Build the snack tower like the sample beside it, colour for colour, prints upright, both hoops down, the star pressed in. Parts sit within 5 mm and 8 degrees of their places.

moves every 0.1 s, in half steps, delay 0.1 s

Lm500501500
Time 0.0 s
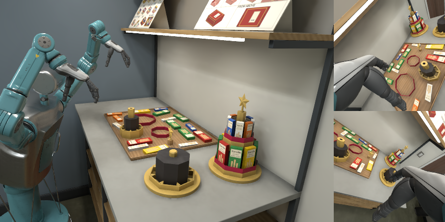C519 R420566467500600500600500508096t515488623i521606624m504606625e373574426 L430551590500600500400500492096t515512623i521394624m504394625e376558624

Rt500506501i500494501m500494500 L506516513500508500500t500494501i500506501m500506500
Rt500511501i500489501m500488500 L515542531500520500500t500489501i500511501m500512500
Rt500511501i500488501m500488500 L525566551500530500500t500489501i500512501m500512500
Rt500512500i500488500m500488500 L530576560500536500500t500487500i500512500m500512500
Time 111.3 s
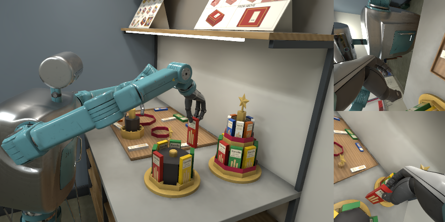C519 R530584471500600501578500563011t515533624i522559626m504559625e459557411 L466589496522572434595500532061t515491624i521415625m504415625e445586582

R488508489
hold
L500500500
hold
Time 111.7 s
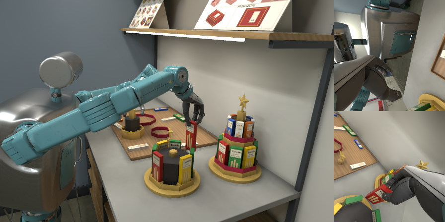C519 R528586468501600500579499561011t515533624i522559626m504559625e458557405 L466589496522572434595500532061t515491624i521415625m504415625e445586582

R500504500
R498518501499500502500
R498536499495500506500
R498548499495500506500
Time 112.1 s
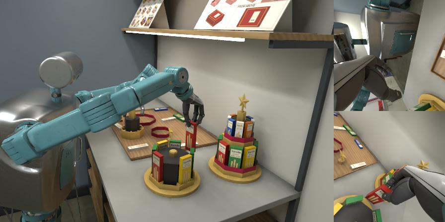C519 R528588468500600500579500561011t515533624i522559626m504559625e458557405 L466589495522572434595500532061t515491624i521415625m504415625e445586582

R497552497495500506500i499491497m500497499
R495550497495500504500e504512493
R495542497497500503500e502508491
R495532497e502506491
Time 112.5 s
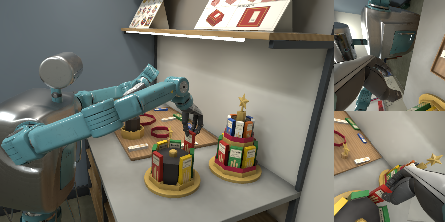C519 R527598467496600496579505561011t515533624i521559626m504560625e460561403 L466589495522572434595500532061t515491624i521415625m504415625e445586582

R497522497
R499512498
hold
hold
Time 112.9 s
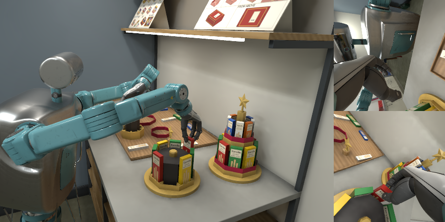C519 R526603467495600496579506561011t515533624i521559626m504560625e460562402 L466589495522572434595500532061t515491624i521415625m504415625e445586582

hold
R500500500
R498500499498500501500
R497500497498500499500
R497500497
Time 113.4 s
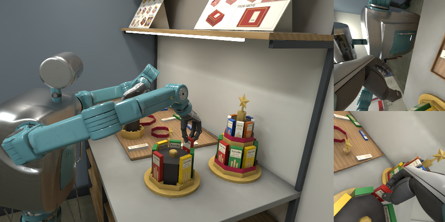C519 R526603466495600495579507561011t515533624i521559626m504560625e460562402 L466589495522572434595500532061t515491624i521415625m504415625e445586582

R498502499
R498508499
R499516498
R500516500
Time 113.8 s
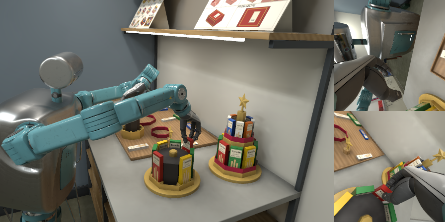C519 R525604466496600495579506561011t515533624i521559626m504560625e459562401 L466589495522572434595500532061t515491624i521415625m504415625e445586582

R500508500
hold
hold
R499508498499498498500
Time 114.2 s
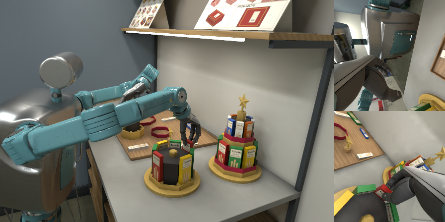C519 R525606466496600495579506561011t515533624i521559626m504560625e460562400 L466589495522572434595500532061t515491624i521415625m504415625e445586582

R499518498
R498522499501500498500
R498516499
R498508499
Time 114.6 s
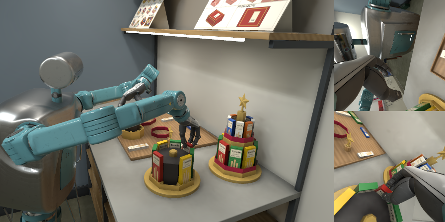C519 R525609466498600495579505562011t515533624i521559626m504560625e460564399 L466589495522572434595500532061t515491624i521415625m504415625e445586582

R498504499502500499500
hold
R500502500
hold
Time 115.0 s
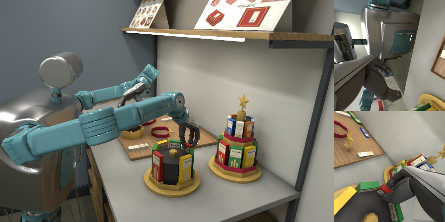C519 R525610465498600496579504561011t515533624i521559626m504560625e459564397 L466589495522572434595500532061t515491624i521415625m504415625e445586582

Rt501505499i500495499m500498500
Rt500501500i500500501m500499500
R500500500t500499500i500501500m500501500
Rt500499500i500502500m500502500
R500496500t500498500i500502499m500503500
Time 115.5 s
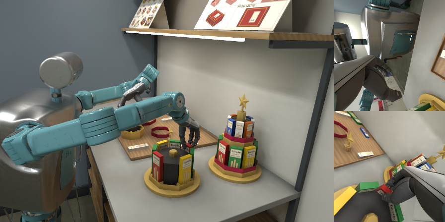C519 R525610465498600496579504562013t514532625i521560626m504560626e460564398 L466589495522572434595500532061t515491624i521415625m504415625e445586582

R500492500t500498500i500503500m500503500
R500476500t501492500i500509500m500508500
R500456500t501491500i500510500m500509500
R500440500e492472515
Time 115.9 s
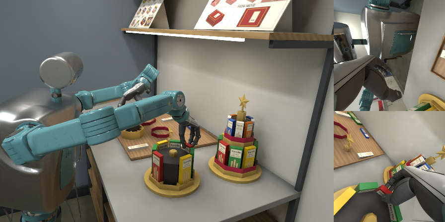C519 R525608465498600496579504562020t514529625i521564626m504564626e459563398 L466589495522572434595500532061t515491624i521415625m504415625e445586582

R500436500
R500436500
R500438500
R500450500
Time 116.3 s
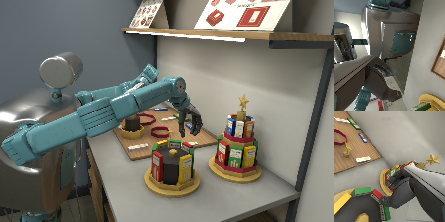C519 R525595465498600496579504562035t515522625i521572626m504571626e458558401 L466589495522572434595500532061t515491624i521415625m504415625e445586582

R500476500
hold
hold
R500500500
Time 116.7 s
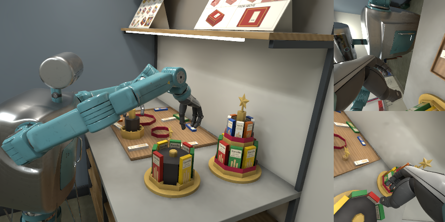C519 R525588465498600496579504562035t515522625i521572626m504571626e457556403 L466589495522572434595500532061t515491624i521415625m504415625e445586582

L501500504501500502500t500497500i500503500m500503500
L511506517499490511500t500495500i500505500m500505500
L521510536500478521500i500505500e479506527
L526512545500472527500t500496500i500505500m500505500e476506530
L528512544500470527500t500496500i500505500m500505500
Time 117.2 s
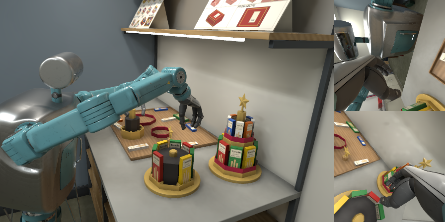C519 R525588465498600496579504562035t515522625i521572626m504571626e457556403 L468590499521574436592507539054t515488625i521419625m504419625e444587585

L528514544500470527500t500496500i500505500m500505500
L528514544502470527500t500496500i500505500m500505500
L528512544502470527500t500496500i500505500m500505500
L528512544501470525500t500496500i500505500m500505500
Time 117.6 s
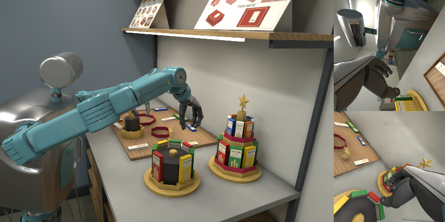C519 R525588465498600496579504562035t515522625i521572626m504571626e457556403 L474593509520578440578524557044t515484625i521425625m504425625e439589590

L528512544501468525500t500496500i500505500m500505500
L526512545501468525500t500495500i500505500m500505500e475500522
L526512545500468523500t500495500i500505500m500505500e473496522
L528514544502468522500t500495500i500505500m500505500
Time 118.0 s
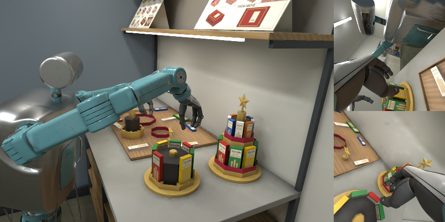C519 R525588465498600496579504562035t515522625i521572626m504571626e457556403 L480595518518582445557537573033t515479625i521431625m504431625e434591595

L528514544502468522500t500495500i500505500m500505500
L528514544502468522500t500495500i500505500m500505500
L526514545502466522500t500495500i500505500m500505500
L527512542502466520500t500495500i500505500m500505500
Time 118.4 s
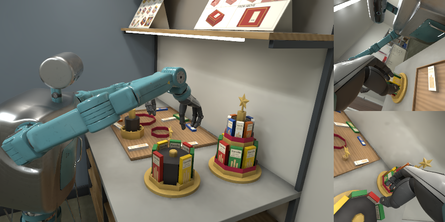C519 R525588465498600496579504562035t515522625i521572626m504571626e457556403 L486598528516585450532543584021t515473625i521437625m504437625e429591599

L527512542502466520500t500495500i500505500m500505500
L528512544504466520500t500495500i500505500m500505500
L526512545504466520500t500494500i500506500m500505500
L526512545503466518500t500494500i500506500m500505500
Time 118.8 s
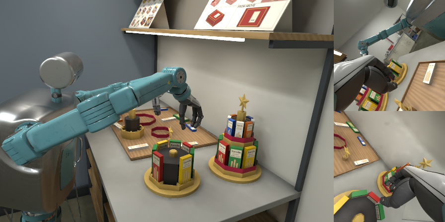C519 R525588465498600496579504562035t515522625i521572626m504571626e457556403 L491601537514589456504544590010t516467625i521443626m504443625e425591601

L528514544503464518500t500494500i500505500m500505500
L528514544503464518500t500494500e484488509
L528512544503464518500t499494500
L528510544505464515500t500495498i500504498m500502499
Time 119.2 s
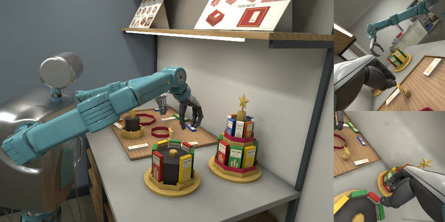C519 R525588465498600496579504562035t515522625i521572626m504571626e457556403 L497604546513591461475541588000t516461625i521448626m504449625e422590603

L527514542505464515500t500494498i500505498m500502499
L527514542505464515500i500504498
L526512545505464515500t501496499
L526512545505464515500
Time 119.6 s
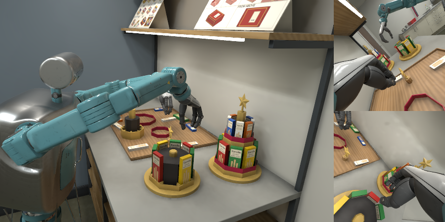C519 R525588465498600496579504562035t515522625i521572626m504571626e457556403 L503607556511594467448534579000t515459624i521449626m504450625e420588604

L528514544505462515500
L528514544506462513500
L527512542505462511500
L528512544505462511500
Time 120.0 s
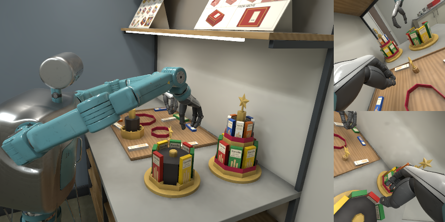C519 R525588465498600496579504562035t515522625i521572626m504571626e457556403 L508610565509596473426524562000t515459625i521449625m504451625e420587604

L528512544506462513500
L527514542506464513500e507484494
L527514542507462510500
L528512544507462508500
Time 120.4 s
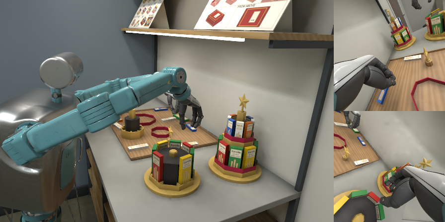C519 R525588465498600496579504562035t515522625i521572626m504571626e457556403 L514613575506597478410515540000t515459625i521449625m504451625e421585603

L528514544507462508500t500496498
L528514544507462508500i500503499
L525512543509462508500
L526512545509462508500t500497499
